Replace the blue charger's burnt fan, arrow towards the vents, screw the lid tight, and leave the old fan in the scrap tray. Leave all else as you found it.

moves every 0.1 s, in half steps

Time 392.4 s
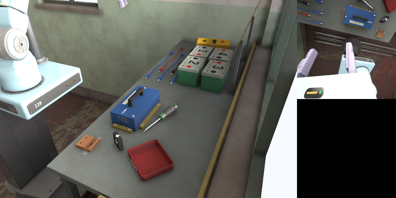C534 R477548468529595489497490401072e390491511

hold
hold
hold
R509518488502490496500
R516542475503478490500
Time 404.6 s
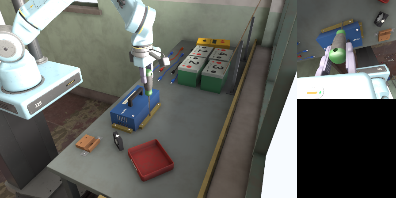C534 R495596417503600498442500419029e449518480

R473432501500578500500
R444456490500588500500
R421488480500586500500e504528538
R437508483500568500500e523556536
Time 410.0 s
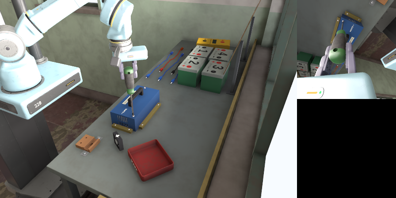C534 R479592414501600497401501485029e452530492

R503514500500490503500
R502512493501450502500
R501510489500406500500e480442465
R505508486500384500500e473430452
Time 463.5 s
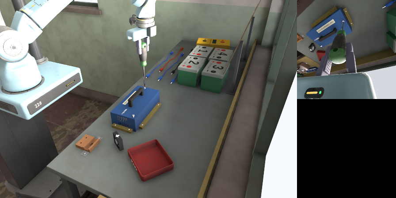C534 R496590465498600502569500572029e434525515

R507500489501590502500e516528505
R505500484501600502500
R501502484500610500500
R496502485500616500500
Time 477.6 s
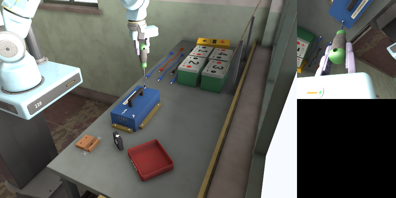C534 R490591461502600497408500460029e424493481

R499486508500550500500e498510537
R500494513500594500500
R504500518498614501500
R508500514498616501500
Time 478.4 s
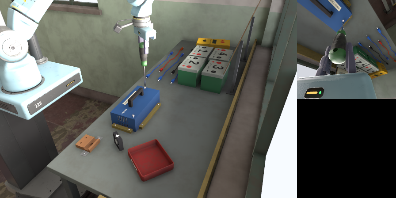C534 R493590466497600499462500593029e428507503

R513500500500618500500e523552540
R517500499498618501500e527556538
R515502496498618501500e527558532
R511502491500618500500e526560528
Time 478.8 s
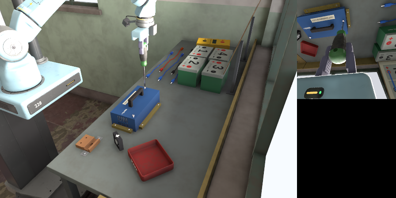C534 R496589465497600501550501587029e433518512

R507500487502604499500e523552520
R507500489500590500500e519536511
R503500488500594500500
R502500486500604500500
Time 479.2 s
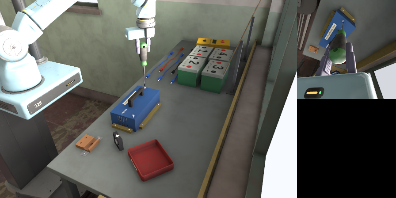C534 R497589462499600503595500530029e437528516

R499502486500614500500
R496502485500618500500
R495500486500616500500
R490500487500618500500
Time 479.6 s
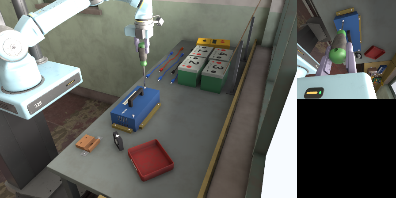C534 R496589460502600502583500445029e441542520

R487502490500618500500
R487500493500618500500e516572508
R486500495500614500500e513574507
R487502500500606500500e506556508
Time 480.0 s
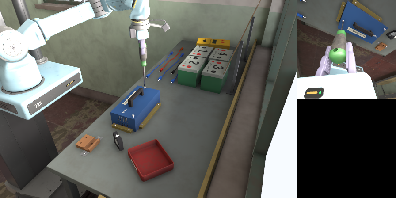C534 R493589458503600500511500401029e444557522

R487500503500596500500e499520506
R488500504500594500500e491506512
R491500505500594500500e492498509
R491500507500594500500e492498509
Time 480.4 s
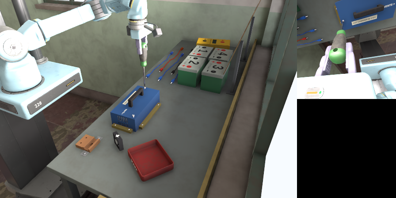C534 R491590459503600498451500413029e443560524

R492500509500594500500e490496510
R493500513499592498500e492500509
R495500509499564498500e493502508
R498498501500524500500
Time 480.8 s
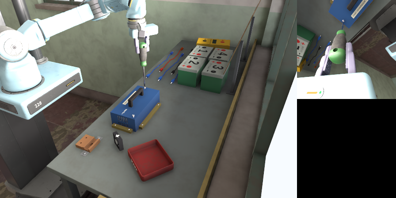C534 R489590461502600497409500460029e441560526

hold
R502500499
hold
R500510500e500502500
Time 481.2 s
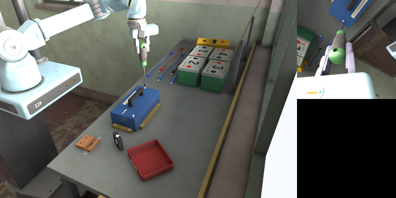C534 R490590461502600497408500460029e441560526

R502522499e495502506
R503518500e496504505
R501510502500498500500e498498501
R503510500498468501500e492462499
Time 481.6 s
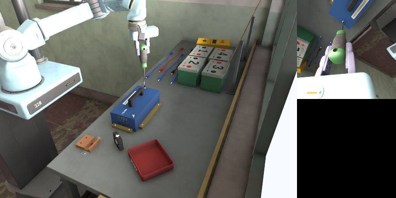C534 R490591461502600497410500457029e440559526

R502510493500434500500e481414495
R505510494501444502500e484422489
R505510496502476503500
hold
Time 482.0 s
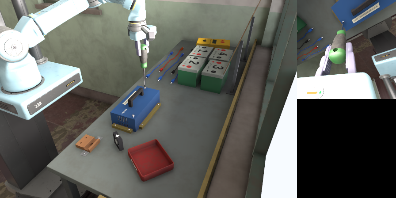C534 R491591460503600497427500431029e437545525

hold
R502510496500452500500
R507510492500406500500
R510510490501390502500
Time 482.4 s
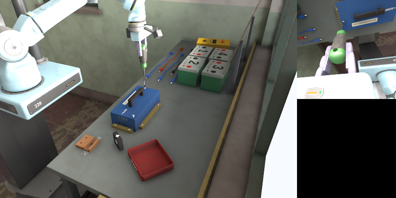C534 R491591459504600498455500411029e436539523

R514508495500388503500
R516510495500388503500
R513508497498386501500
R514508502498384501500e496442455
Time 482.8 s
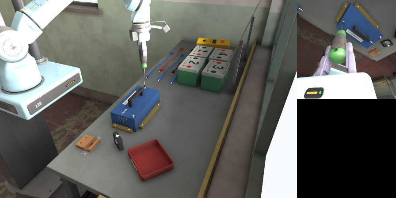C534 R495591458504600503547500412029e435525514

R514510502498388501500e496448455
R515510506497386502500e496454455
R509508508497388500500
R507508512496386498500
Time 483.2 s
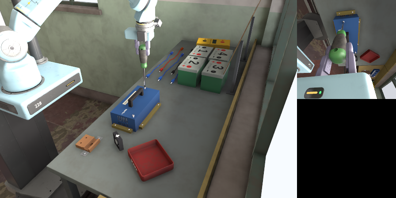C534 R497591460501600504597500476029e434514504

R507508512497386500500
R504510512497388500500e495468461
R501508512499388498500
R495508509499386496500
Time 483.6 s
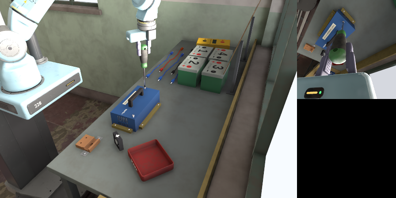C534 R497591463497600504582501557029e433506495

R494508512498386497500
R493508511498388497500e489474466
R493508508499386498500e489472460
R488508501502386496500e488474461
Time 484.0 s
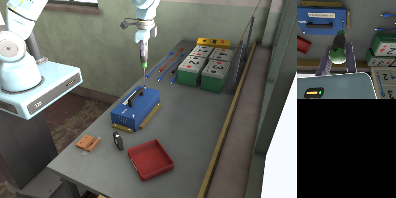C534 R495591465495600500512500599029e430500487

R487508500502386496500e487476467
R490508500500390497500e487484480
R490508497500394497500e489490493
R488508494502396496500e489490499
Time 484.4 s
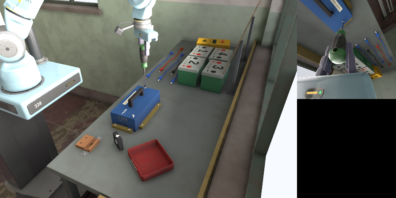C534 R492591465496600497436500577029e428497483

R489510493502396496500e490490497
R494508492502398499500e494492495
R494510489502400499500e495494494
R495510491502402499500e494494492
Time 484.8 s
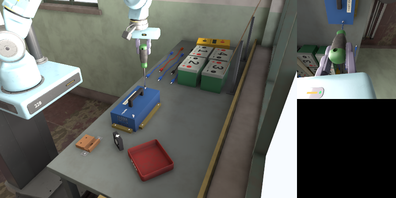C534 R490591463499600496401500513029e426494482

R497510490502402499500e497496492
R498510491500406500500e499498493
R501510492503440500500e502500493
hold
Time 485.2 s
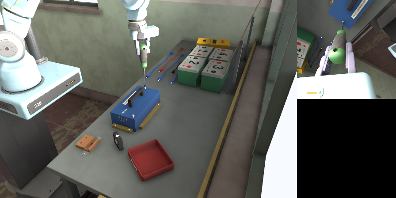C534 R490591461502600497408500461029e425493480

R500510500501496502500
hold
R500508503
R501498502
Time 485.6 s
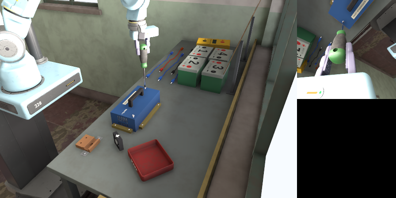C534 R490591461502600496408500460029e425493480

R497488502500502500500e494500512
R498486507500532500500e495506532
R500492510500568500500
R501500512500588500500
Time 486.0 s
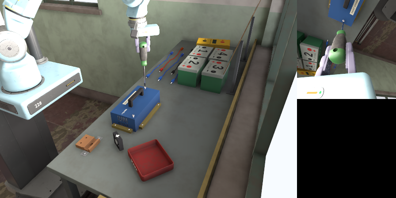C534 R490589462501600496401500485029e424495486

R501502512500602500500
R505500514500612500500
R510500513500618500500
R510500510500616500500
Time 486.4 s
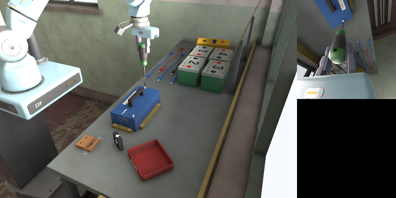C534 R491589465498600497430500571029e426502498

R511500507500616500500
R518502506498618501500e523550540
R517502499501620502500e525554536
R515502496500618500500e527556535
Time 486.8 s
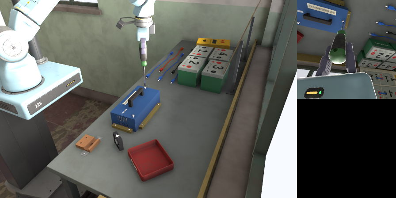C534 R494589465497600500512500599029e430513508

R512500493500616500500e525556532
R511500491500614500500
R510502490500602500500
R507500489500590500500e519536511
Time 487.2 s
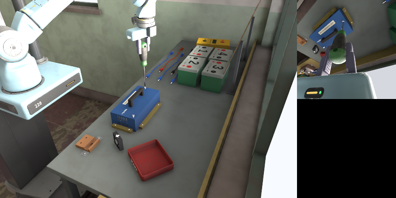C534 R497589464498600502580500559029e435525515

R504500489500592500500e517536509
R501500484500606500500
R499502486500616500500
R498502484500618500500
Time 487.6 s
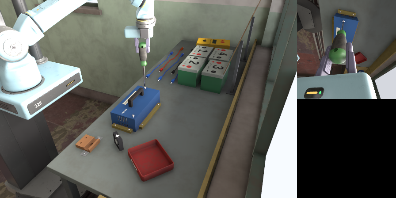C534 R497589461500600503600500492029e439536518

R495500486500616500500
R491500489500616500500
R487500490500618500500e517572509
R487502493500616500500
